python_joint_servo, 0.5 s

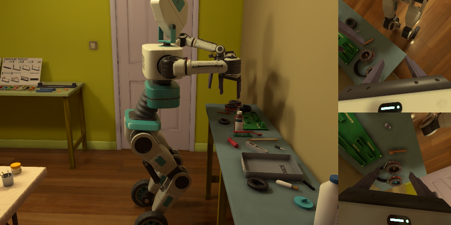R joints 93 18 -89 95 -93 75 -144, 477 37 118, 16 25 -95, -67 73 8, 108. L joints 116 51 -123 92 129 -78 67, 437 238 123, -22 -32 -92, -61 78 -12, 76. Torso joints 257. Base. Camera -210 -1842 608, 15 94 -30, 99 -16 1
right.servo_j([1.624, 0.310, -1.556, 1.664, -1.628, 1.312, -2.505])
right.gripper.move(0.108)
left.servo_j([2.026, 0.890, -2.152, 1.610, 2.256, -1.368, 1.163])
left.gripper.move(0.076)
torso.move(0.257)
base.move(0.000, 0.000, 0.000)

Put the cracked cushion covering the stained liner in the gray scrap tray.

right.servo_j([1.550, 0.355, -1.595, 1.711, -1.760, 1.153, -2.722])
left.servo_j([1.793, 0.624, -2.034, 1.366, 2.423, -1.294, 1.422])
